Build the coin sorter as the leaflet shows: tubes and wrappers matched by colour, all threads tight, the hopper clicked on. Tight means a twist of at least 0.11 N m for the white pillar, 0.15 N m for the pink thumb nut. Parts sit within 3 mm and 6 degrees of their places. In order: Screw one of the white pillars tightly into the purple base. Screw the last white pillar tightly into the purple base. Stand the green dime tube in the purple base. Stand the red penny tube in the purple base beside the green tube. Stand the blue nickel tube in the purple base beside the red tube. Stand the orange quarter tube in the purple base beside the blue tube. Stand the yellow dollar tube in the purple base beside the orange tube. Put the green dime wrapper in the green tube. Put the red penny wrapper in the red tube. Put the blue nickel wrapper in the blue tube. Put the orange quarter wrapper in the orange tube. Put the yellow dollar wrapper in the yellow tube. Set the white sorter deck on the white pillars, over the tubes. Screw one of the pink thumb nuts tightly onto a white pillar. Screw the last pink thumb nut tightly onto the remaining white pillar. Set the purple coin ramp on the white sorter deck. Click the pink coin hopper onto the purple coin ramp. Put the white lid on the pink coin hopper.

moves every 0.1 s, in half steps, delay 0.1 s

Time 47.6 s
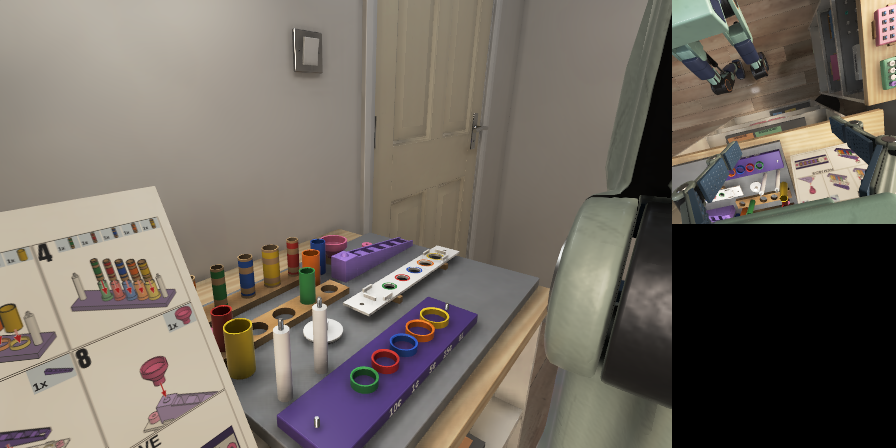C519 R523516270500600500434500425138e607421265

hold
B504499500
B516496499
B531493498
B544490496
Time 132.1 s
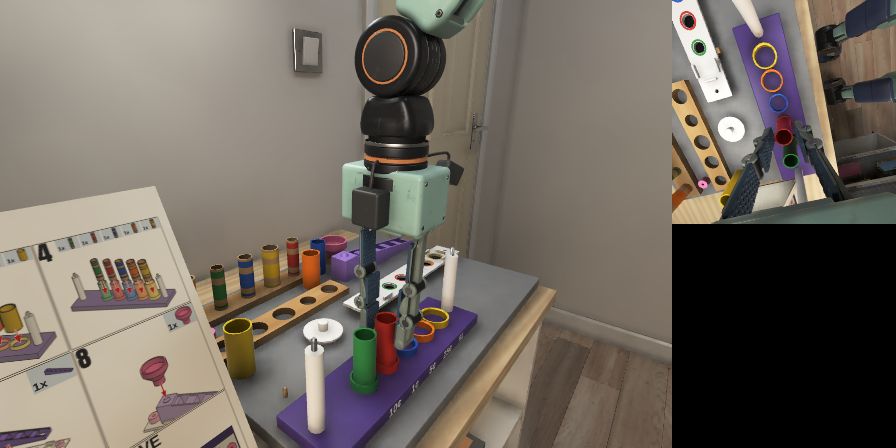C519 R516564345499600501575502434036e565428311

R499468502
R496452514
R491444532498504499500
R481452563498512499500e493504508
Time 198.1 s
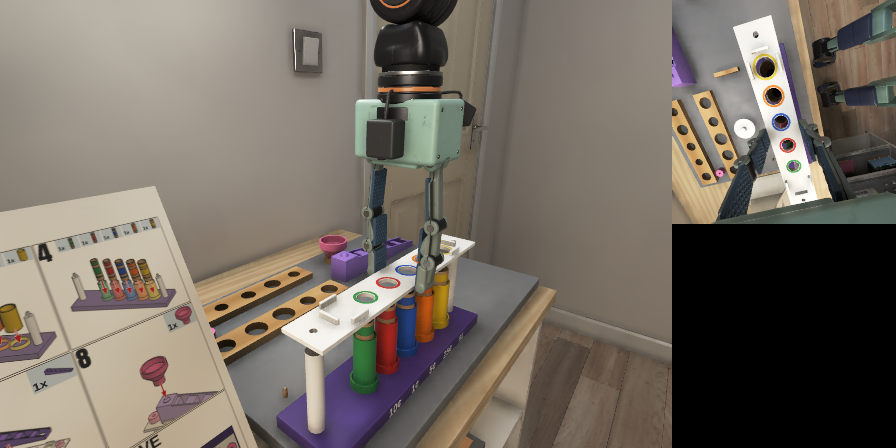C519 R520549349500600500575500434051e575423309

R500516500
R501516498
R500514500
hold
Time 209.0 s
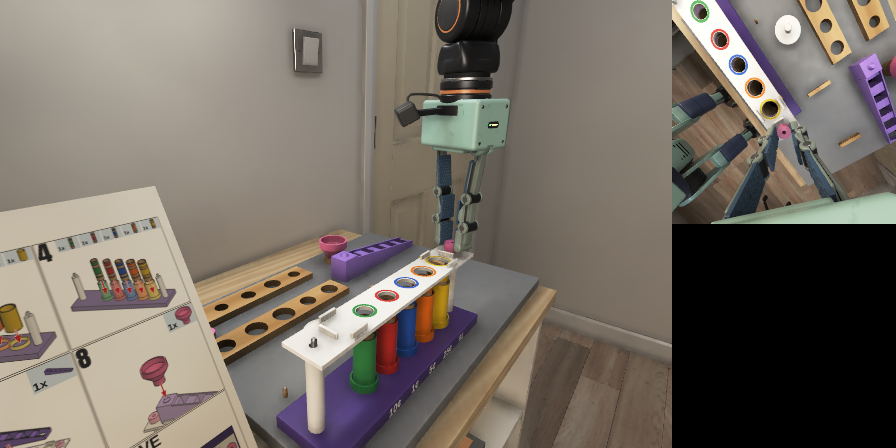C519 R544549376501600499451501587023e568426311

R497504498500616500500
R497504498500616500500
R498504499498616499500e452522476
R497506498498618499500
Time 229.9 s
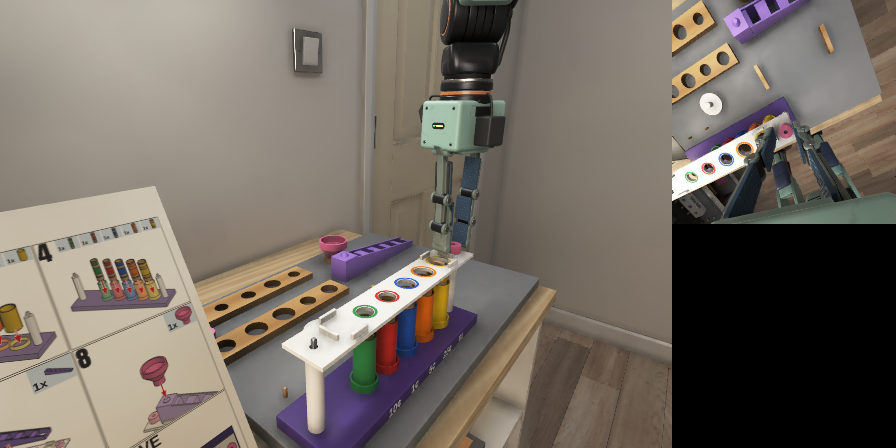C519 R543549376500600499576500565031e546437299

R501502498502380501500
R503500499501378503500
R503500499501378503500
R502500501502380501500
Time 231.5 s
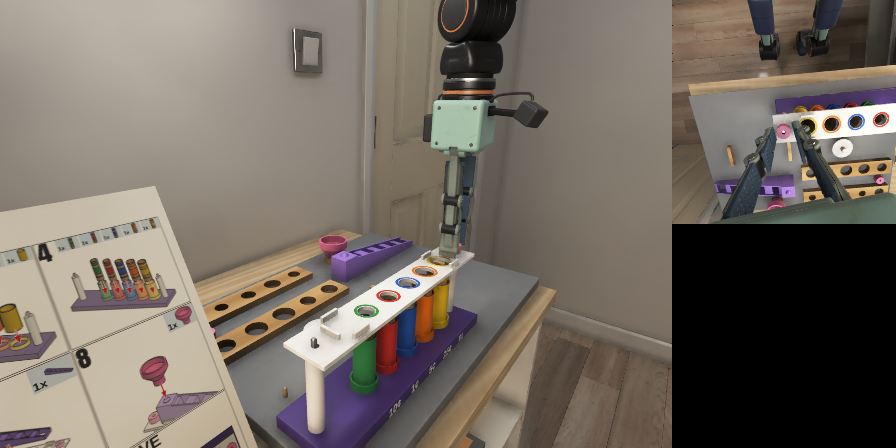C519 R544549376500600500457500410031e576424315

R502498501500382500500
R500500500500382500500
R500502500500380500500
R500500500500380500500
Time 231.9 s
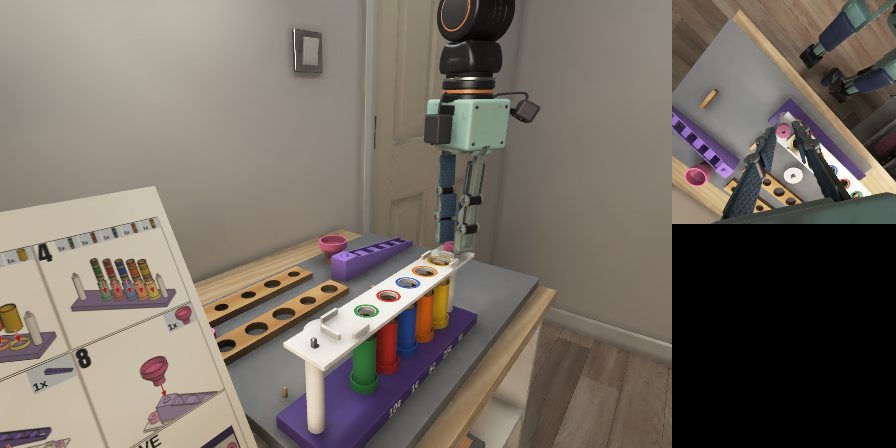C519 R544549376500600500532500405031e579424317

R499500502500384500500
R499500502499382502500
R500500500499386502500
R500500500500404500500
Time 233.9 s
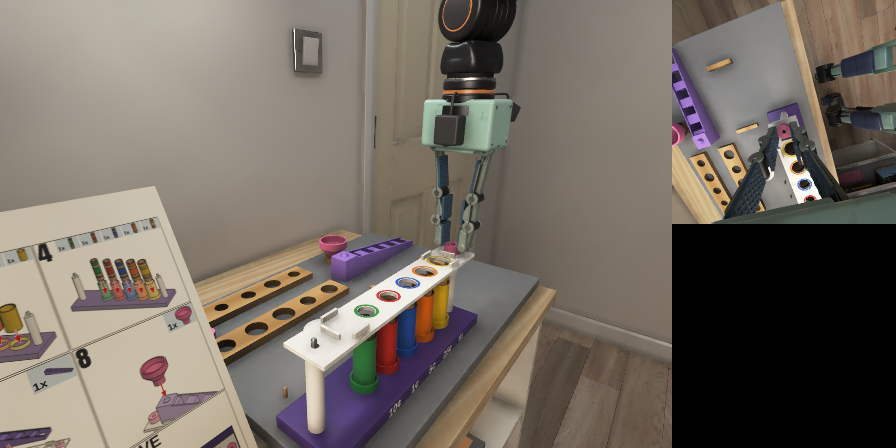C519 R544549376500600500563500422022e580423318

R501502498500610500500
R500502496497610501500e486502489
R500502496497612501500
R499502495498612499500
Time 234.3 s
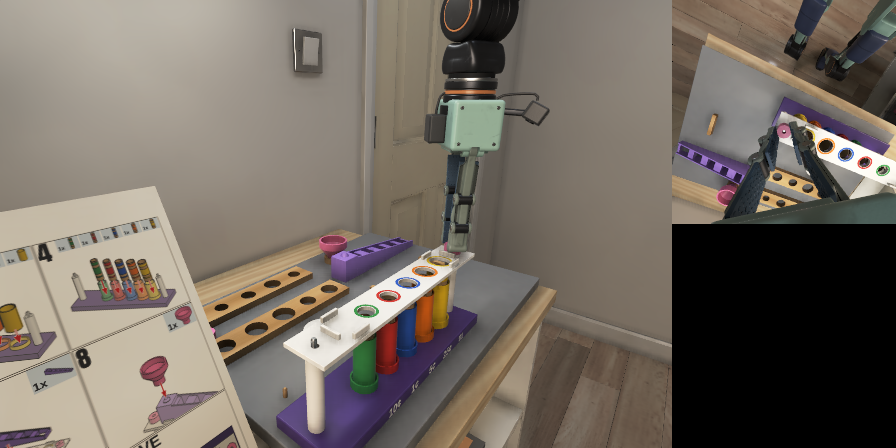C519 R544549376499600500497500400022e578424316

R498502496498610499500
R498502496498608499500
R498502496497610501500
R496502495499610502500
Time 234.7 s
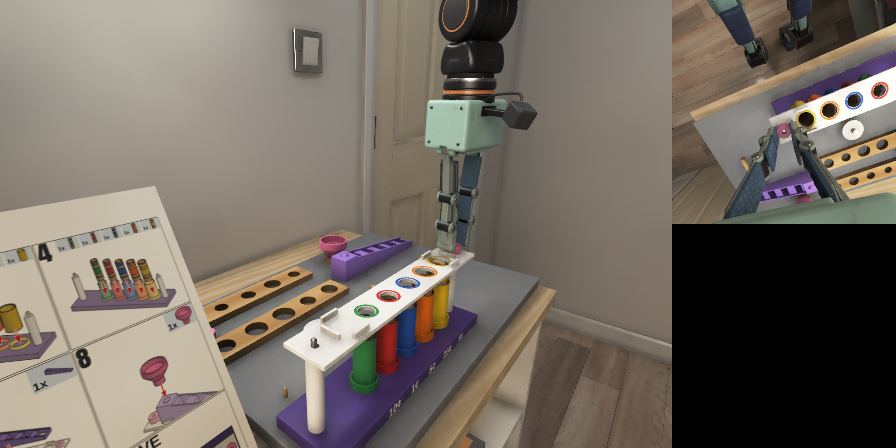C519 R544549376500600501424500435022e575424314

R496502495500610500500e478504487
R495502497498610499500
R495502497497610501500
R495504497499610502500
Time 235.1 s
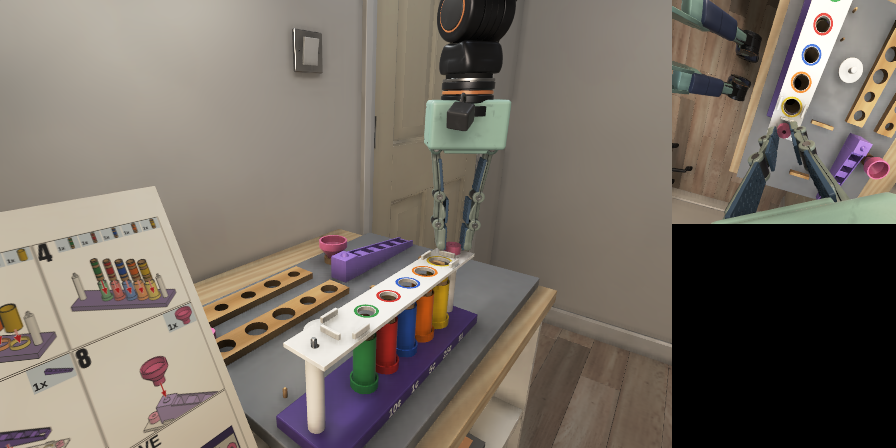C519 R544549376501600501402500521022e571425311

R495504497499610502500
R496504500500610500500e464514483
R496504500498610499500
R496504500498608499500
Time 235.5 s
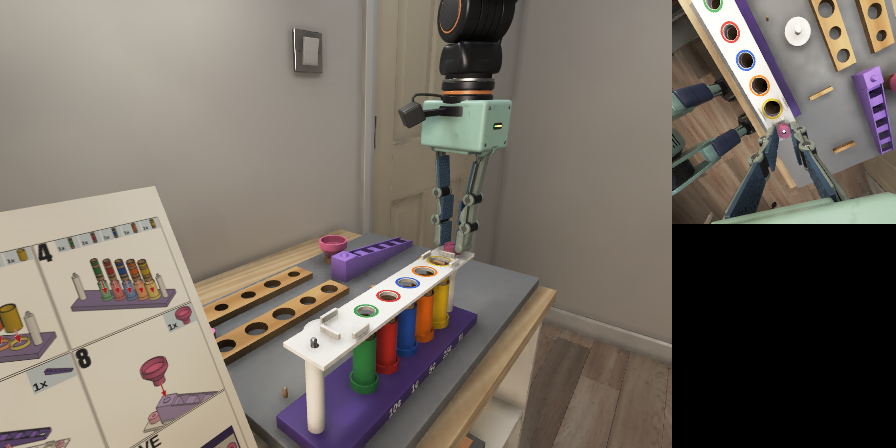C519 R544549376501600501449500586022e566427308

R496504500499592502500
R498504499500568500500
R501504498500540500500
R501504498
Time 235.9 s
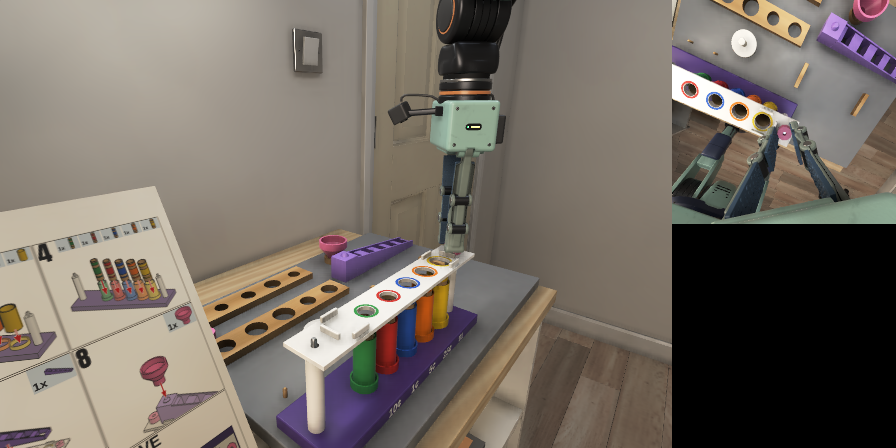C519 R543549376500600501505499600023e559429305

hold
hold
R501504498498500499510
R501504498498500499509
hold
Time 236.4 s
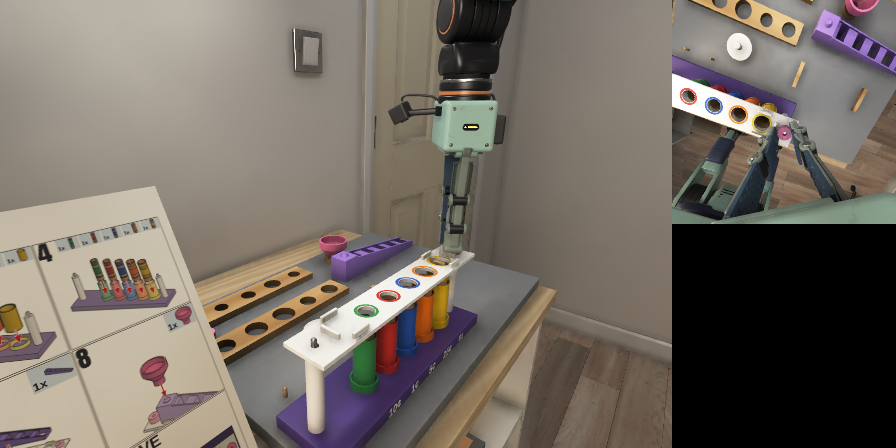C519 R543549376500600501509499600023e558430305

R501502498
R500496500
R496484500
R480476498500490500500
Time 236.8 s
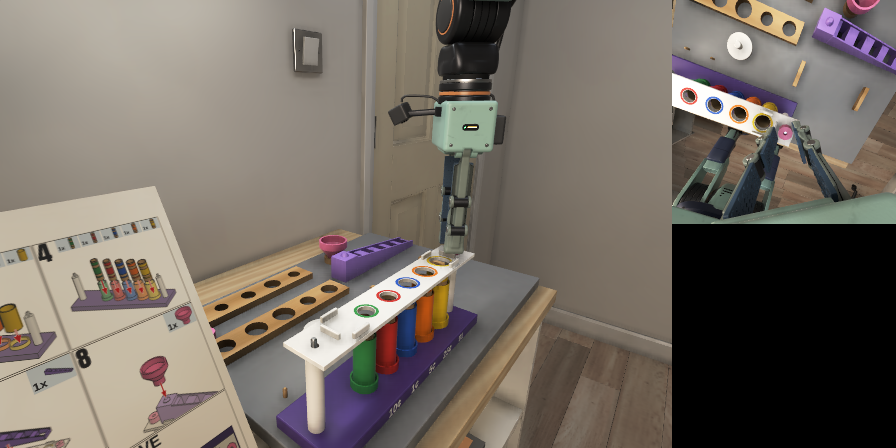C519 R543549376501600500509500600032e558430305

R459480494500474500500
R432492490500452500500
R408506487500428500500
R390518486502414501505e460524509
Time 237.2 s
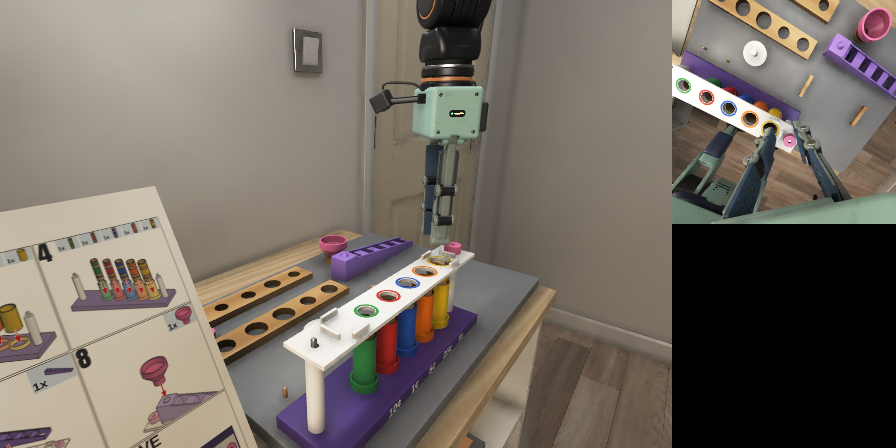C519 R534545375501600500490500599032e559430304

R386526484501410503500e453530512
R383530482499408502500
R384534484499408502500
R385536485501408503500
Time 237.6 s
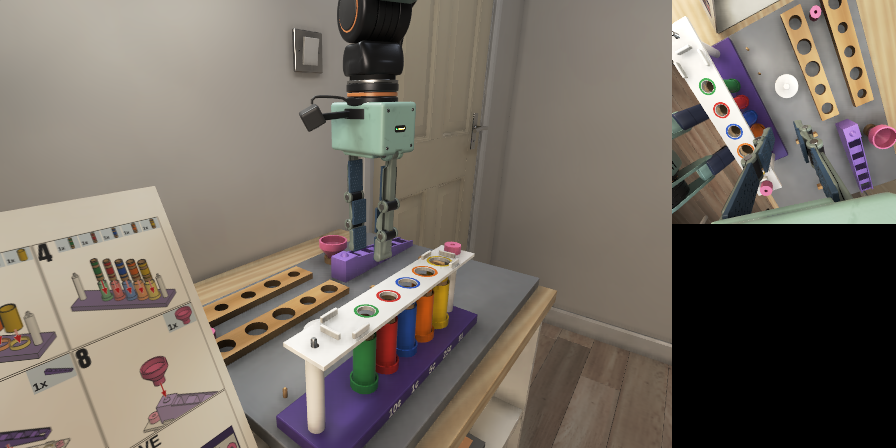C519 R510550372501600500431501572037e549436306

R386538484501406503500
R386540484501406503500
R390542486501408503500
R390544486501408503500
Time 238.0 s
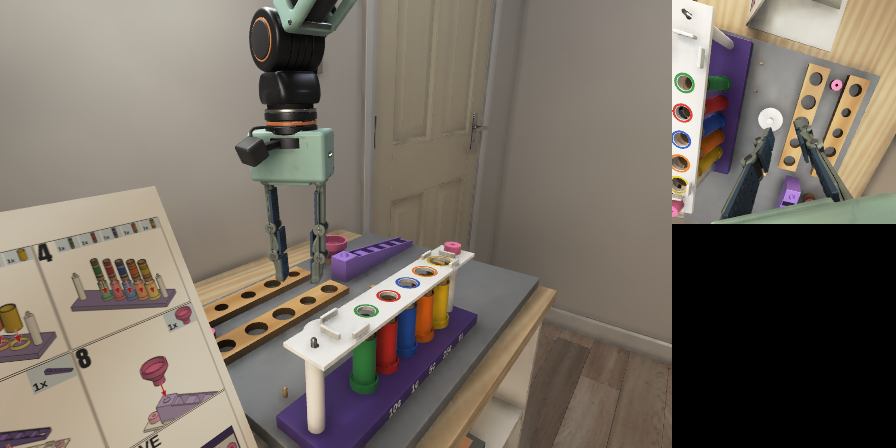C519 R485558368501600500401501511037e538446312

R393546488501408503500
R404544489498412503500
R426538491499426502500
R449528495501448503500
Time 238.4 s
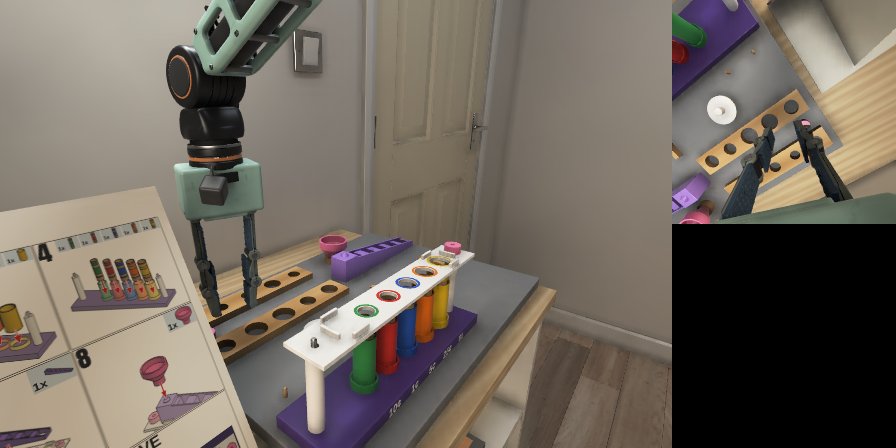C519 R463568365501600500416501446037e528461319

R469520498501470503500
R486512501501486503500
hold
hold
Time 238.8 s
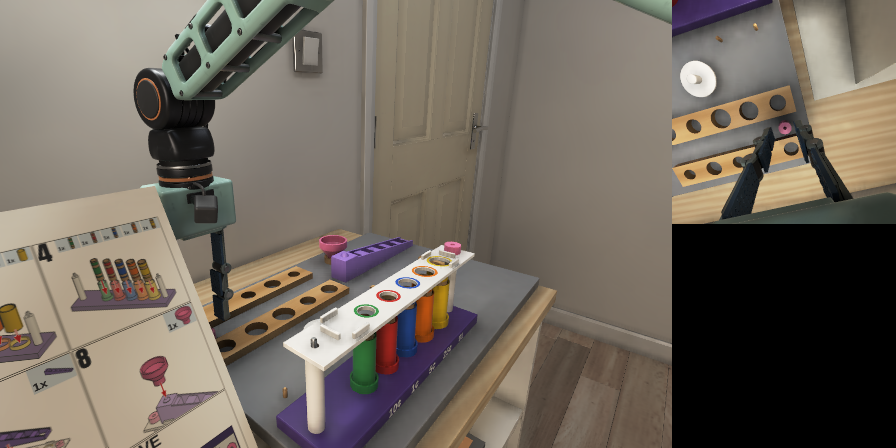C519 R455573364501600500434500425037e524468322

R500500500
hold
hold
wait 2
R500508500
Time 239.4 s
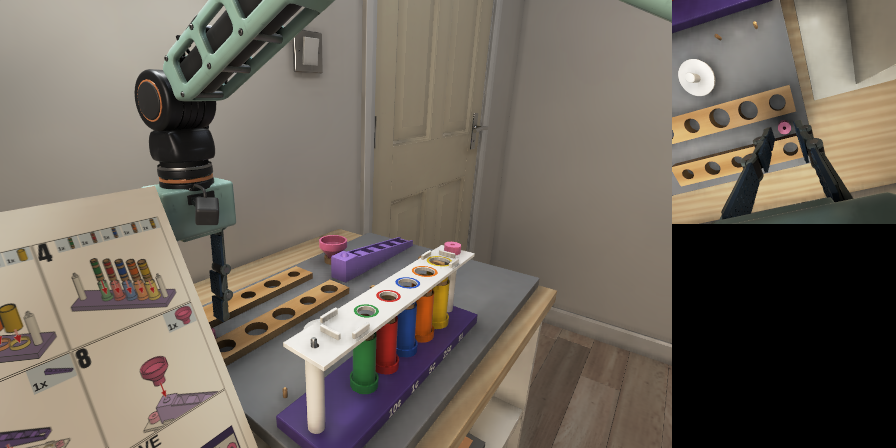C519 R455573364500600500434500425037e524468322

R498518499
R499520497
R500516500500500500482
R500510500
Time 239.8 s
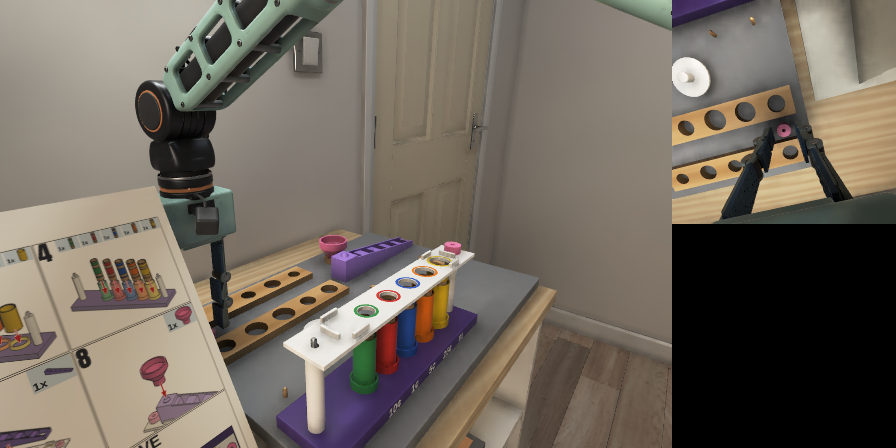C519 R455576364500600500434500425037e523469322

hold
hold
hold
hold
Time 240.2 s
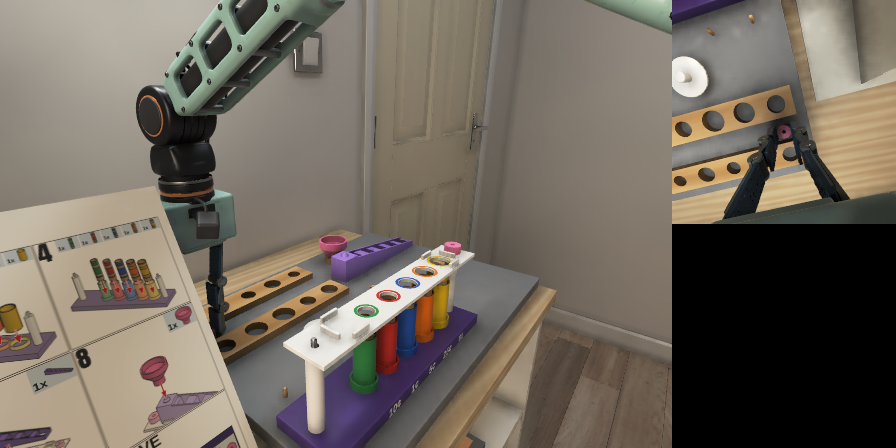C519 R455577364500600500434500425023e523470322

R500500500500500500494
hold
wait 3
R500482500
R501460498
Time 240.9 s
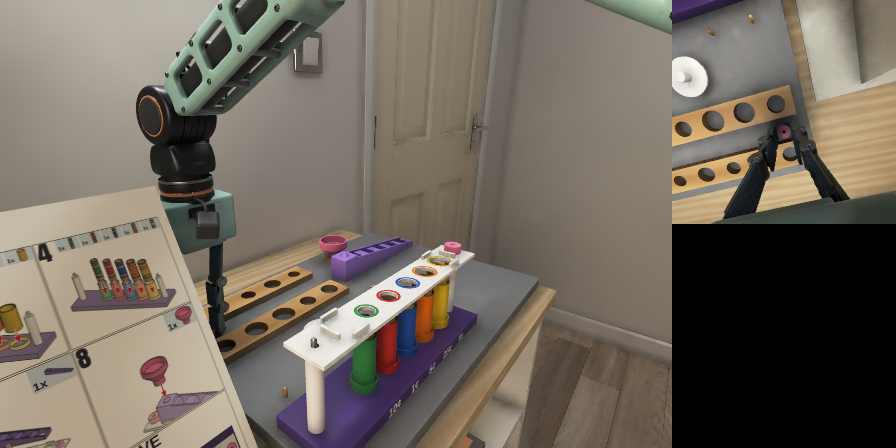C519 R455577364500600500434500425023e523470322

R506434494500498500500e516464484
R513416489500490500500e524450479
R522410478500462500500
R532420470500430500500
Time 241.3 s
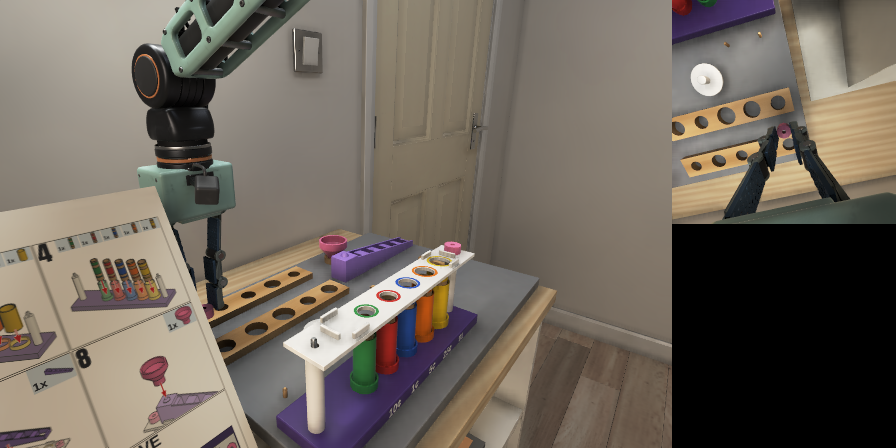C519 R456564363499600501436500423023e527462319

R536436463501410498500
R540450461501402498500
R541464459501400498500
R541470459501400498500
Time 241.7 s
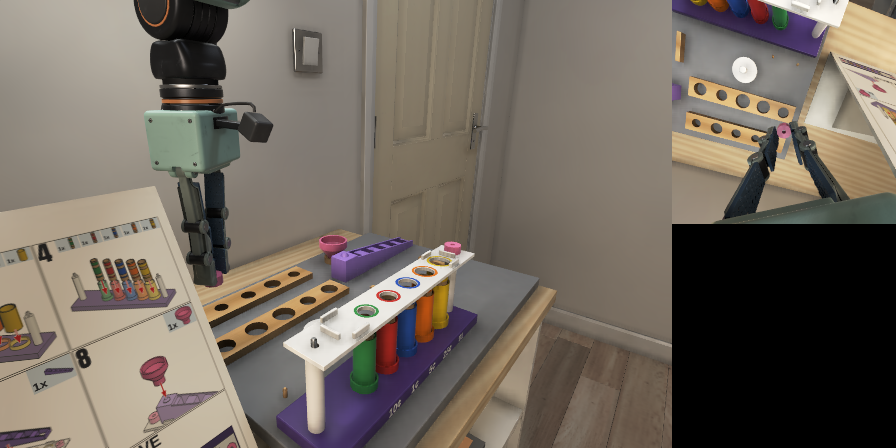C519 R464550355499600501492501400023e537448317

R542476457501398498500
R541480459499400497500
R541486459499398497500
R540490461501400498500
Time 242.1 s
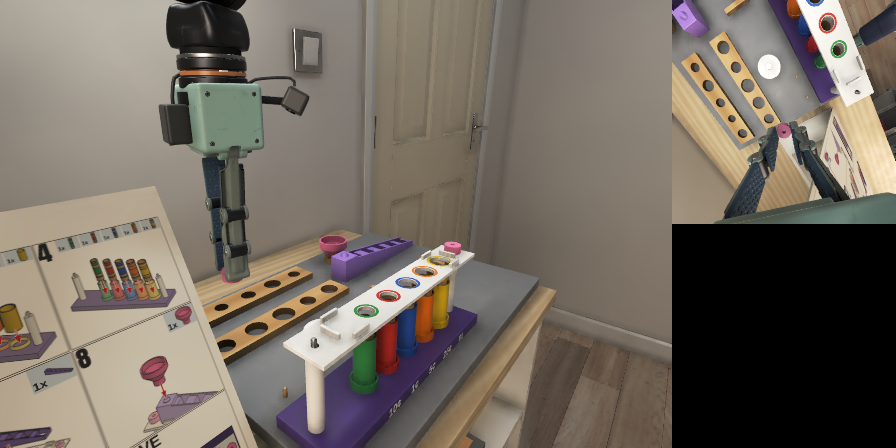C519 R473544346499600501563501422023e548438316

R541492459501398498500
R541494459501400498500
R540498461501400498500e536478491
R538500460501398498500
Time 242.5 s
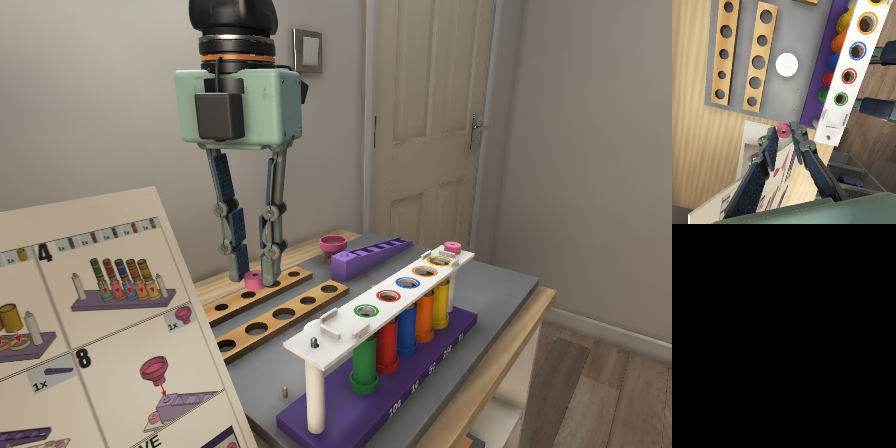C519 R481543337499600501599501486023e557432316

R538500460499398497500
R538504464499400497500
R535506465501400498500
R535508465501400498500
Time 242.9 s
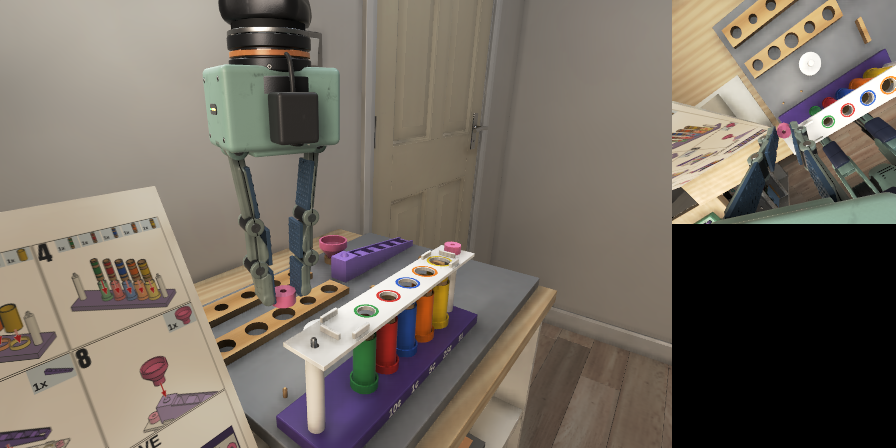C519 R489543329499600501581500558023e565428315

R528510472500412500500
R519512479498430499500
R512514488498460499500
R505514496
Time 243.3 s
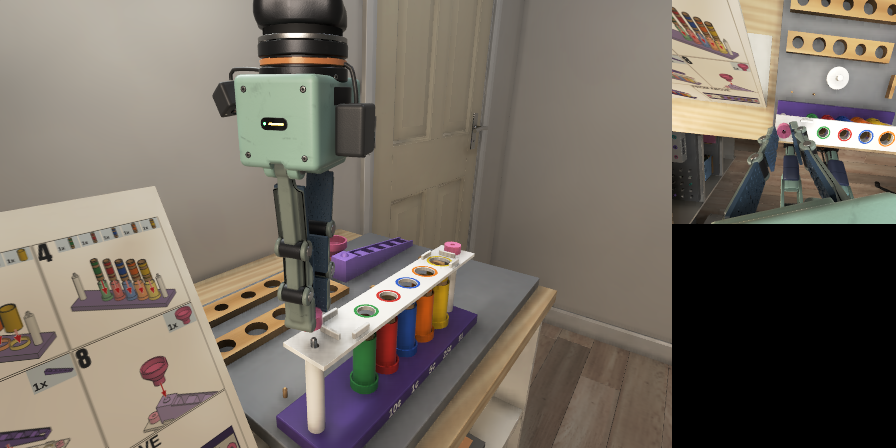C519 R496545322499600501529499596023e569426315

R501510498500498500500
hold
hold
hold
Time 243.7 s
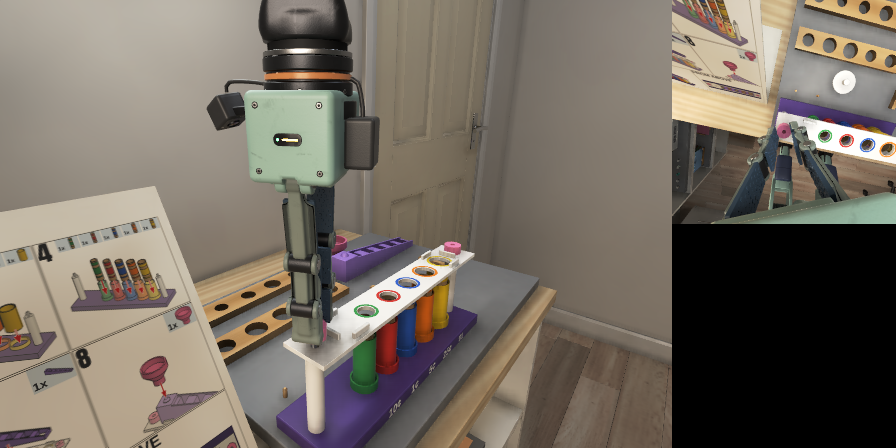C519 R496547322499600501523499597023e569426315

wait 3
R497504501498500499500
R497508501499500497500
R497510501499500497500
R500510500
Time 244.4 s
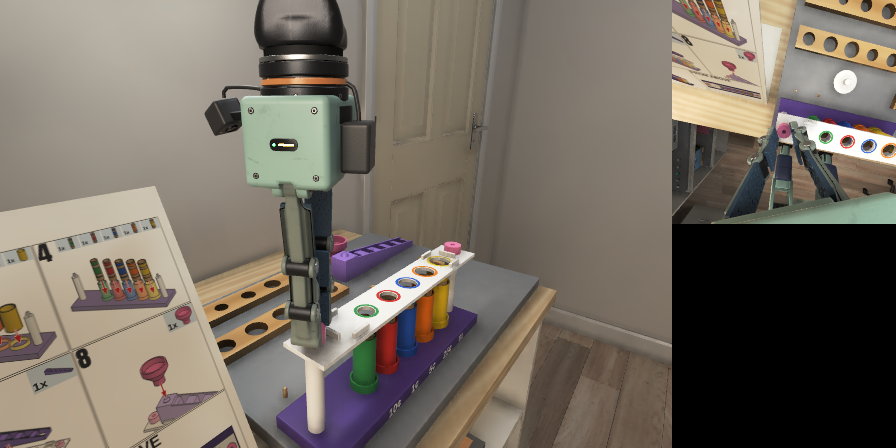C519 R496548322500600500523500597023e568427316

hold
hold
R498504499500528500500
R498504499500560500500
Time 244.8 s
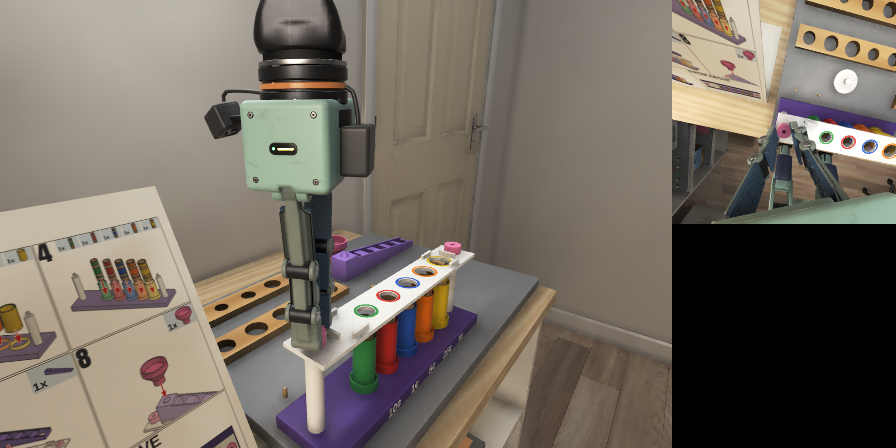C519 R496548322501600500525500597023e567427316

R500504500500588500500
R500504500500608500500
R500504500500616500500
R500504500500616500500
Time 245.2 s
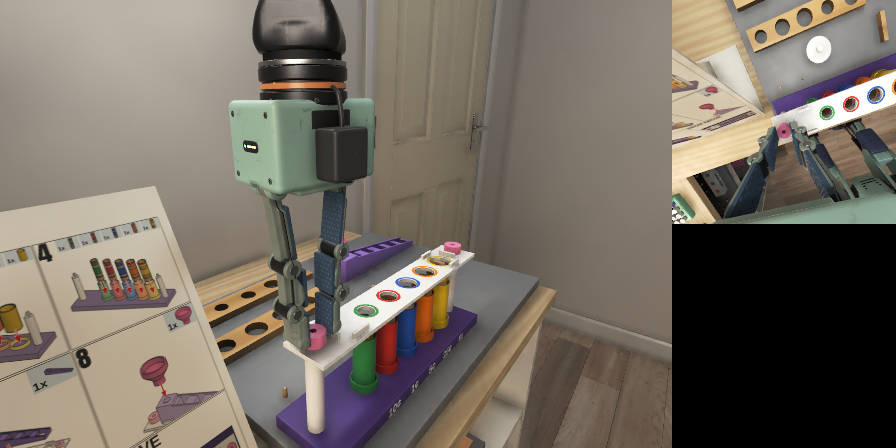C519 R496548322501600500581500559023e567427314

R500504500500616500500e494500475
R500504500501616498500
R498504499501616498500
R500502500500618500500
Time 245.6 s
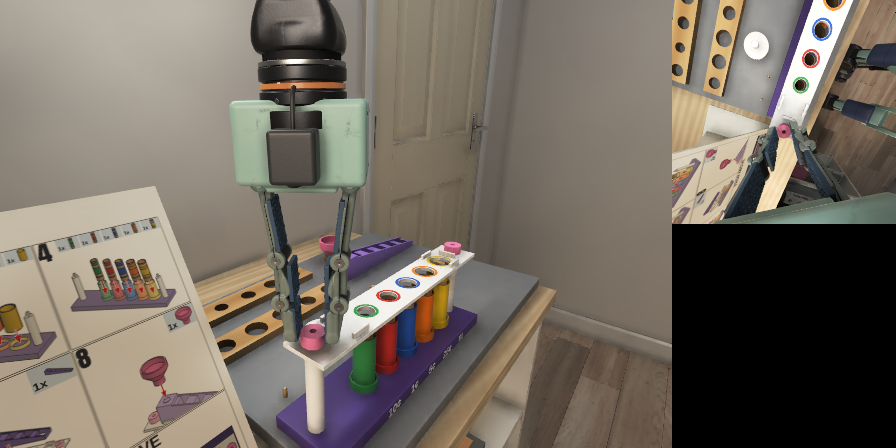C519 R496549322501600500597499478023e566427309

R501502498500616500500
R501502498501616498500
R498502499501616498500
R498502499500614500500
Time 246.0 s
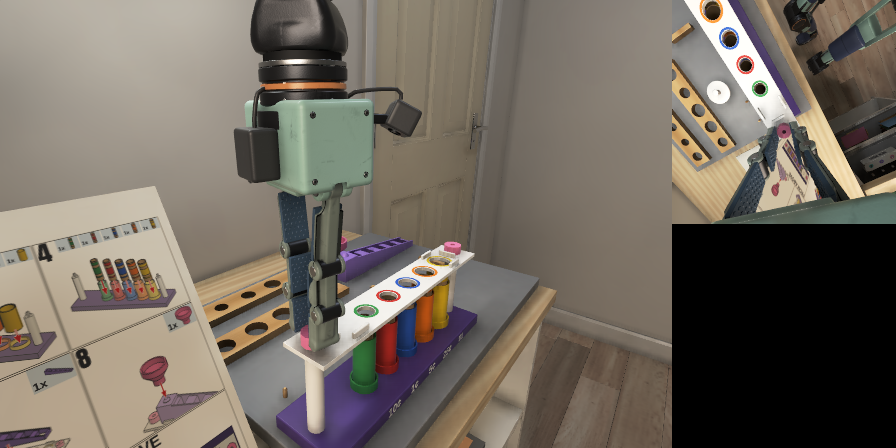C519 R496549322501600500546500411023e565427306

R499502497500616500500
R499504497500618500500
R498504499500616500500
R498504499500616500500e492502479
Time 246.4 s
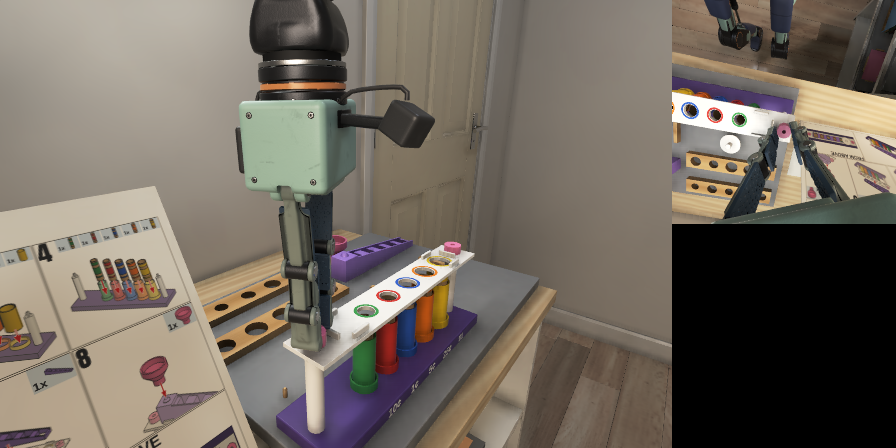C519 R496549322501600500463500407023e564427303

R499504497498614499500
R499504497500614500500
R499504497501614498500
R499504497501616498500
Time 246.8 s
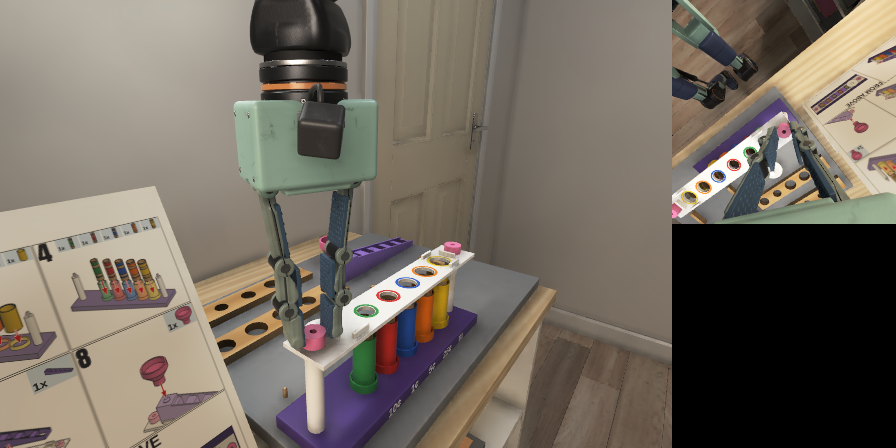C519 R496549322500600500406500467023e563427299

R499504497500616500500
R499504497500614500500e492506474
R499504497498614499500
R499504497499614497500
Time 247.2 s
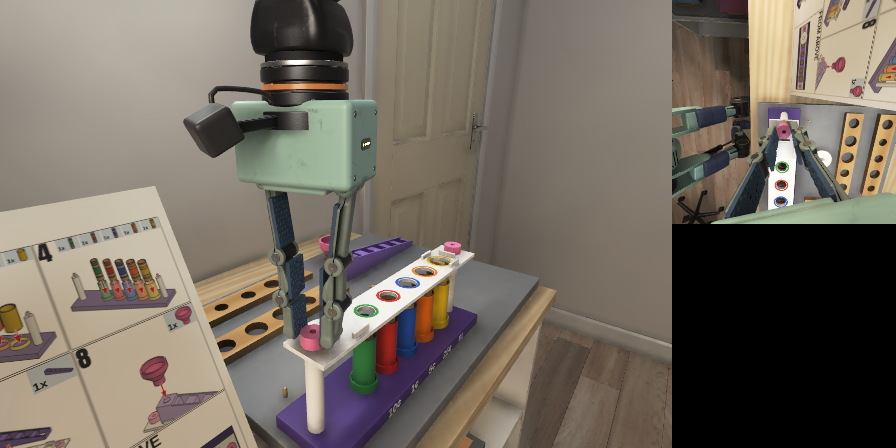C519 R496548322500600500413500550023e562428294

R499504497499614497500
R499504497501616498500
R499506497500614500500
R499506497500610500500e487512467
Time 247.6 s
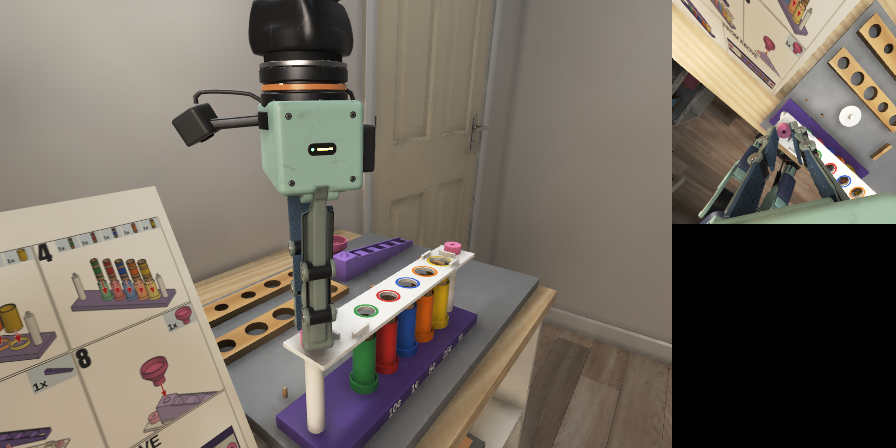C519 R496548322500600500481500598023e561429289

R499506497499594497500
R499506497499570497510e482518459
R499506497500538500508
hold
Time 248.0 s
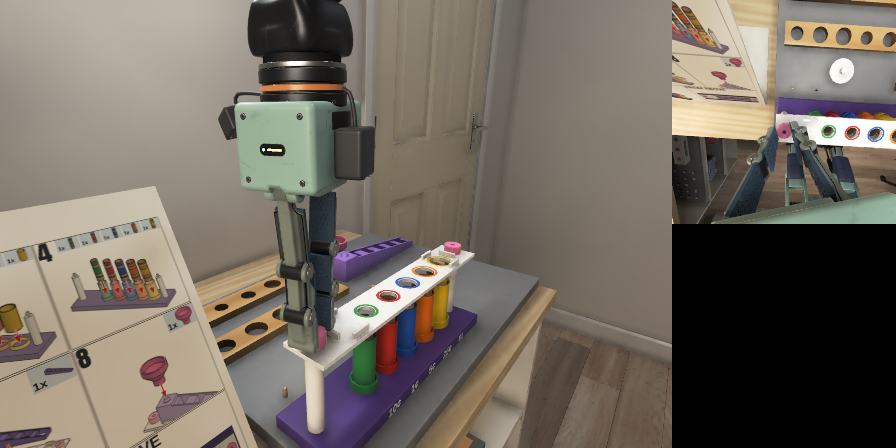C519 R496549322500600500542500591027e558432282

R502500501
R502500501498494499500
R500500500498472499500
R500500500500444500500
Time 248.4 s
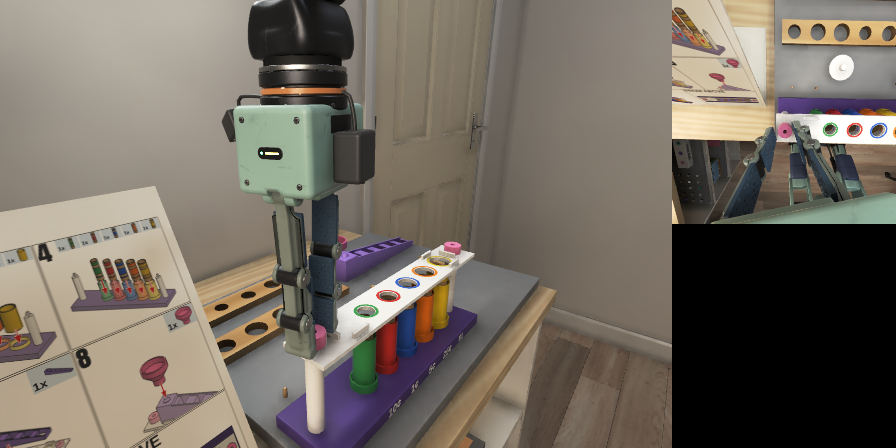C519 R496549322501600500540500592031e558432281

R499498502499416502500
R500498500499396502500
R499498502499390502500
R500498500499388502500
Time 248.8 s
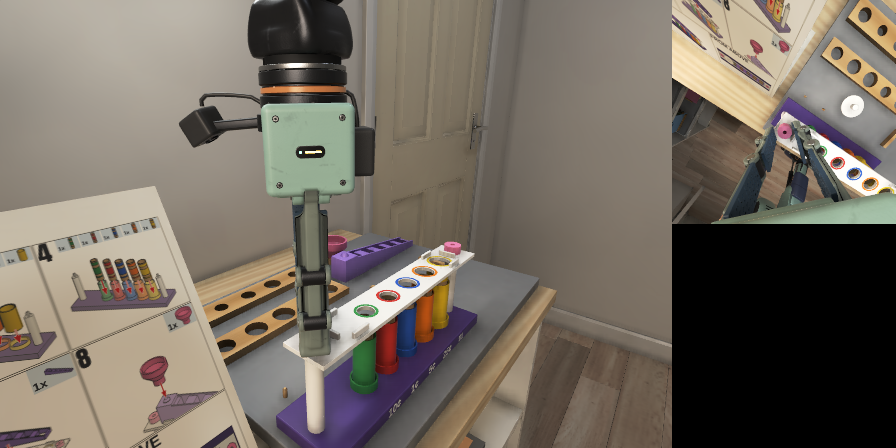C519 R496549322500600500476500597031e559430286

R500498500500386500500
R500498500500386500500
R498498499499388502500
R500498500499388502500
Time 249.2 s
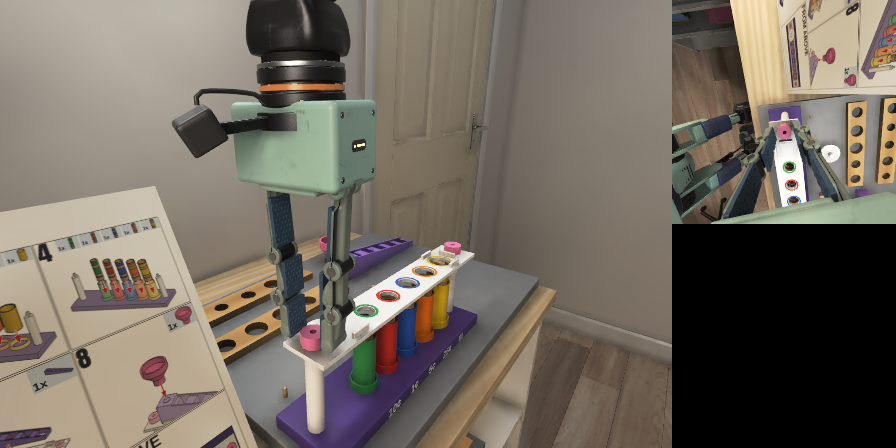C519 R496549322501600500412501547031e561428292

R502500501499386502500
R500500500500388500500
R500500500500388500500e502498513
R500500500500386500500
